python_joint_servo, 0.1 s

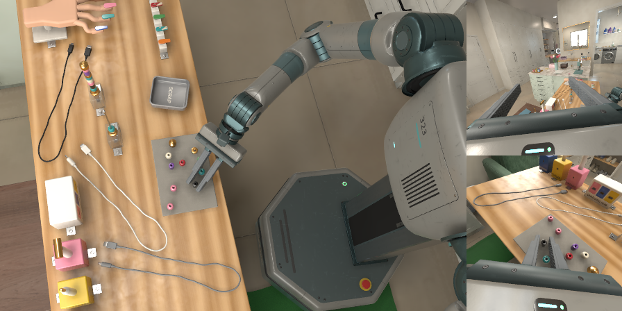R joints 8 34 -32 119 -145 58 -2, 547 -120 831, 52 51 -69, 70 -72 0, 24. L joints 29 51 -1 115 -80 52 -24, 633 274 1283, 60 -80 -7, -80 -60 0, 128. Torso joints 794. Base. Camera 602 218 2115, -12 -30 -95, -99 13 9
right.servo_j([0.147, 0.588, -0.560, 2.074, -2.526, 1.005, -0.031])
right.gripper.move(0.024)
left.servo_j([0.510, 0.883, -0.013, 2.013, -1.389, 0.904, -0.427])
left.gripper.move(0.128)
torso.move(0.794)
base.move(0.000, 0.000, 0.000)

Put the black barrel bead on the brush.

right.servo_j([0.143, 0.585, -0.563, 2.060, -2.528, 0.993, -0.039])
